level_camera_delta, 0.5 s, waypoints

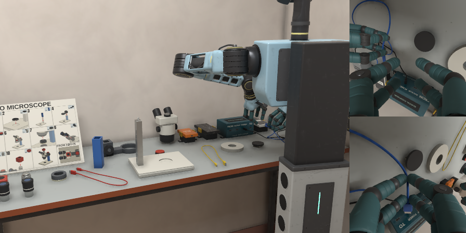R 480 516 1757, -65 75 -5, -69 -62 -36, 0, tips 18 -8 132, 19 7 133, -19 8 132, -19 -9 131. L 387 461 1719, 29 87 39, -79 45 -42, 22, tips 19 19 131, 19 -19 131, -19 -19 131, -19 19 131. Base. Camera 607, 0 25 97, 100 1 0

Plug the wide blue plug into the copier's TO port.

R457521566525508440500t500509496i500489494m500490496r500509496 L488495483498498512500t500500500i500500500m500500500r500499500
